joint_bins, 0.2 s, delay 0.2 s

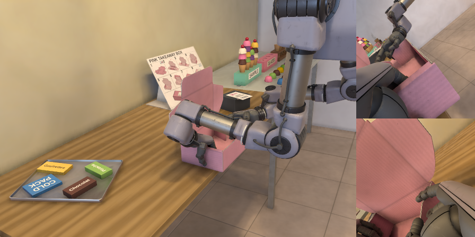R joints -20 13 104 92 -49 -1, 352 -111 850, -1 98 -21, 100 -1 -9, 17, tips 24 44 94, 27 112 121, 5 40 64, -11 38 58, -27 36 54. L joints -1 -4 102 44 -101 -86, 356 107 806, -1 -18 -98, 8 98 -18, 19, tips 14 -32 122, 22 -66 124, 5 -66 124, -13 -67 121, -33 -68 110. Torso joints 518. Base. Camera -138 1013 1387, 52 -77 -37, -84 -53 -6

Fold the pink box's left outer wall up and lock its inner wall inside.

128 128 128 128 128 128 45 128 128 128 128 128 128 128 128 128 128 128 128 128 128 128 128 130 128 130 128 128 0 129 125 127 128 130 128 128 130 128 128 129 128 128 129 128 128 128 128 128
